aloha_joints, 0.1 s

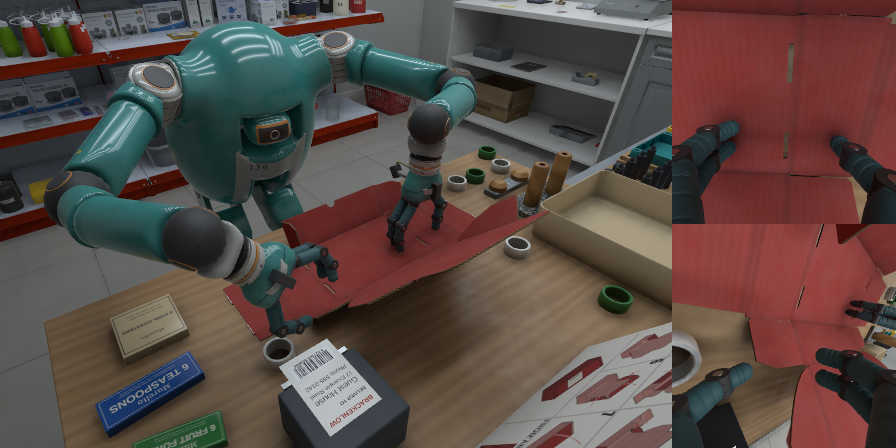R joints 85 60 -38 72 108 -81 -83, 626 -187 871, 5 65 -76, -33 73 61, 58, tips 0 -38 137, 12 37 139, -12 37 138. L joints 100 50 -61 93 83 -95 -26, 546 110 818, 2 -1 -100, 0 100 -1, 93, tips 0 55 145, 12 -52 146, -12 -57 147. Torso joints 367. Base. Camera 1023 -424 1335, -67 47 -58, 58 82 -2
[1.744, 0.878, -1.069, 1.624, 1.441, -1.658, -0.461, 0.74, 0.000, 0.055, 0.145, 0.012, -0.052, 0.146, -0.012, -0.057, 0.147, 1.480, 1.052, -0.657, 1.253, 1.880, -1.416, -1.442, 0.46, 0.000, -0.038, 0.137, 0.012, 0.037, 0.139, -0.012, 0.037, 0.138, 0.367, 0.000, 0.000, 0.000]

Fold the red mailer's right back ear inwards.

[1.727, 0.875, -1.079, 1.622, 1.429, -1.642, -0.465, 0.73, 0.000, 0.055, 0.146, 0.012, -0.053, 0.147, -0.012, -0.057, 0.146, 1.472, 0.998, -0.673, 1.259, 1.834, -1.362, -1.432, 0.47, 0.000, -0.038, 0.137, 0.012, 0.037, 0.139, -0.012, 0.037, 0.138, 0.366, 0.000, 0.000, 0.000]
